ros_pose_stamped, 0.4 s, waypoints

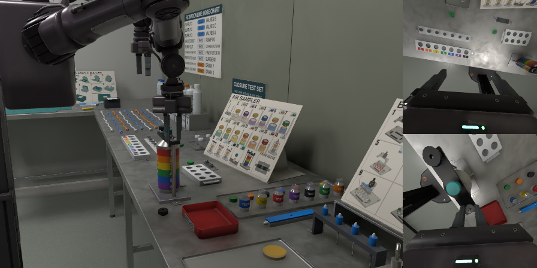R 390 -177 203, 1 0 -100, 86 -51 1, 22. L 435 271 366, 0 0 -100, 0 -100 0, 110. Base. Camera 22 -1150 454, 42 88 -23, 90 -43 1
right_pose: {position: {x: 0.3902, y: -0.1771, z: 0.2035}, orientation: {x: 0.868, y: 0.496, z: 0.002, w: 0.002}}
right_gripper: {position: 0.0215}
left_pose: {position: {x: 0.4348, y: 0.2706, z: 0.3658}, orientation: {x: 1.000, y: 0.000, z: -0.001, w: 0.000}}
left_gripper: {position: 0.1100}
base: {forward: 0.0000, left: 0.0000, turn_left: 0.000}

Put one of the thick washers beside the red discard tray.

right_pose: {position: {x: 0.3906, y: -0.1774, z: 0.2130}, orientation: {x: 0.865, y: 0.502, z: 0.001, w: 0.003}}
right_gripper: {position: 0.0000}
left_pose: {position: {x: 0.4348, y: 0.2700, z: 0.3660}, orientation: {x: 1.000, y: 0.000, z: -0.001, w: 0.000}}
base: {forward: 0.0001, left: 0.0001, turn_left: 0.000}
